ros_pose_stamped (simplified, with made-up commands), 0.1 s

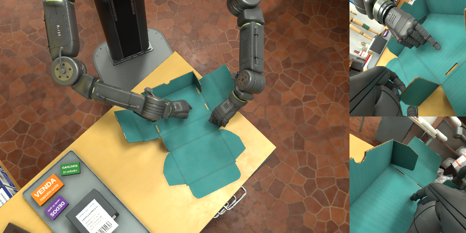R 534 -6 10, -7 0 -100, 10 100 -1, 62, tips 13 -11 103, 13 91 103, 5 37 62, -9 34 55, -18 33 50. L 640 115 40, 20 1 -98, -5 100 0, 12, tips 14 -22 91, 14 -57 92, 5 -36 62, -8 -34 56, -18 -33 50. Base. Camera 940 -221 1184, -31 16 -94, 42 91 1
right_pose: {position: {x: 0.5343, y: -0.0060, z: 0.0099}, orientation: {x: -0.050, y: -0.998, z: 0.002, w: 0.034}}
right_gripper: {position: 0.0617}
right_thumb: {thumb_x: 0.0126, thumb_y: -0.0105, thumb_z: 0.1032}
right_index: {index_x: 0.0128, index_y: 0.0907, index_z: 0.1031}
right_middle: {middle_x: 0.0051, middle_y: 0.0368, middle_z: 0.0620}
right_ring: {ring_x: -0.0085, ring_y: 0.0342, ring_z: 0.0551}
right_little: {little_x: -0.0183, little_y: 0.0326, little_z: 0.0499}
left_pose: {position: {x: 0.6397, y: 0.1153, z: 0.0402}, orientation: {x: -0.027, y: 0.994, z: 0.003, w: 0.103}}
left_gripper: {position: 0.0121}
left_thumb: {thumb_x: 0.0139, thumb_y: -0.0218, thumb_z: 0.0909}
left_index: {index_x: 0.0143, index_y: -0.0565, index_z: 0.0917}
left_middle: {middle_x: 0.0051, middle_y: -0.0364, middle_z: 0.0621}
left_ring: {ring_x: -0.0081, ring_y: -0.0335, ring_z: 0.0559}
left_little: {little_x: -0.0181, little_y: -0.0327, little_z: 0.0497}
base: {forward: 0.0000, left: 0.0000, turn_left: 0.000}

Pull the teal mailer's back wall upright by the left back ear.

right_pose: {position: {x: 0.5341, y: -0.0057, z: 0.0008}, orientation: {x: -0.046, y: -0.998, z: 0.000, w: 0.036}}
right_gripper: {position: 0.0470}
right_thumb: {thumb_x: 0.0075, thumb_y: 0.0017, thumb_z: 0.1053}
right_index: {index_x: 0.0147, index_y: 0.0938, index_z: 0.1011}
right_middle: {middle_x: 0.0051, middle_y: 0.0368, middle_z: 0.0619}
right_ring: {ring_x: -0.0085, ring_y: 0.0342, ring_z: 0.0552}
right_little: {little_x: -0.0181, little_y: 0.0326, little_z: 0.0499}
left_pose: {position: {x: 0.6404, y: 0.1154, z: 0.0383}, orientation: {x: -0.027, y: 0.994, z: 0.004, w: 0.102}}
left_gripper: {position: 0.0071}
left_thumb: {thumb_x: 0.0149, thumb_y: -0.0248, thumb_z: 0.0909}
left_index: {index_x: 0.0153, index_y: -0.0515, index_z: 0.0917}
left_middle: {middle_x: 0.0051, middle_y: -0.0365, middle_z: 0.0628}
left_ring: {ring_x: -0.0081, ring_y: -0.0336, ring_z: 0.0554}
left_little: {little_x: -0.0180, little_y: -0.0327, little_z: 0.0496}
base: {forward: -0.0001, left: -0.0001, turn_left: 0.000}
